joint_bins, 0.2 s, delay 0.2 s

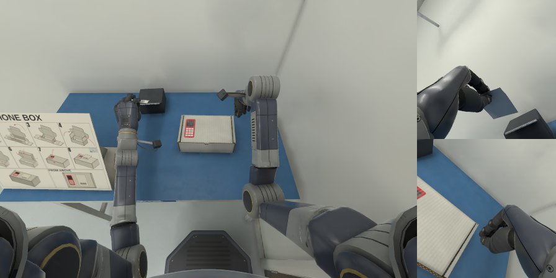R joints -20 37 14 90 -9 -90 -2, 576 -118 947, -2 0 -100, 100 8 -2, 0, tips 14 40 124, 22 49 125, 4 50 125, -13 51 122, -27 53 110. L joints 4 4 9 87 -26 19 27, 607 277 979, 94 7 -32, -32 -2 -95, 0, tips 13 -44 123, 19 -52 125, 4 -55 125, -12 -47 121, -27 -50 109. Torso joints 594. Base. Head 0 55. Camera 105 0 1444, 57 0 -82, 0 -100 0

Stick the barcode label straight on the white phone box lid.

128 128 128 129 128 128 128 0 128 128 128 128 128 128 128 128 128 128 128 128 128 128 128 128 127 128 129 128 128 128 1 128 128 128 129 127 129 128 128 128 128 128 128 128 128 128 128 128 128 128 128 128
